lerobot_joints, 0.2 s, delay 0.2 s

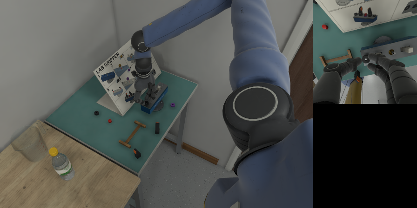R joints 64 107 -94 114 -61 -5 -124, 324 -769 128, -1 0 -100, -77 -64 1, 16, tips 0 -20 176, 15 19 178, -15 18 178. Torso joints 906. Base. Camera 313 60 1071, -4 -65 -76, -100 5 0
{"j1.pos": 64.0, "j2.pos": 106.6, "j3.pos": -93.8, "j4.pos": 113.7, "j5.pos": -61.0, "j6.pos": -4.9, "j7.pos": -123.8, "grip.pos": 10, "thumb_x.pos": 0.0, "thumb_y.pos": -19.7, "thumb_z.pos": 176.5, "index_x.pos": 15.2, "index_y.pos": 18.5, "index_z.pos": 178.2, "middle_x.pos": -15.2, "middle_y.pos": 18.4, "middle_z.pos": 178.0, "t1.pos": 906.4, "forward.pos": 0.0, "left.pos": 0.0, "turn_left.pos": 0.0}

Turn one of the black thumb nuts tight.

{"j1.pos": 64.6, "j2.pos": 106.3, "j3.pos": -95.3, "j4.pos": 113.3, "j5.pos": -60.2, "j6.pos": -4.9, "j7.pos": -154.9, "grip.pos": 11, "thumb_x.pos": 0.0, "thumb_y.pos": -20.0, "thumb_z.pos": 176.6, "index_x.pos": 15.2, "index_y.pos": 17.8, "index_z.pos": 177.6, "middle_x.pos": -15.2, "middle_y.pos": 18.1, "middle_z.pos": 177.3, "t1.pos": 914.4, "forward.pos": 0.0, "left.pos": 0.0, "turn_left.pos": 0.0}
